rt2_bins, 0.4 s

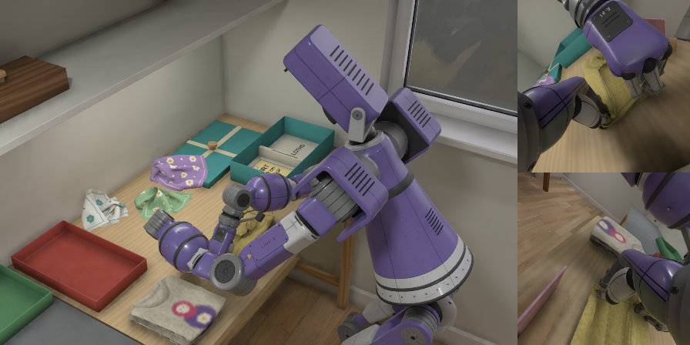R 404 194 17, 1 0 -100, 0 100 0, 0, tips 14 37 124, 21 49 125, 8 49 126, -13 47 122. L 510 203 18, 0 0 -100, 0 100 0, 0, tips 14 -42 124, 21 -52 126, 2 -47 124, -13 -47 121. Base. Camera -424 1304 1281, 44 -70 -55, -85 -53 0

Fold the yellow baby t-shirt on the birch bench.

0 128 127 141 128 128 128 255 128 128 128 128 128 128 128 128 128 128 128 128 128 126 141 128 128 128 255 128 128 128 128 128 128 128 128 128 128 128 128 128 128 128
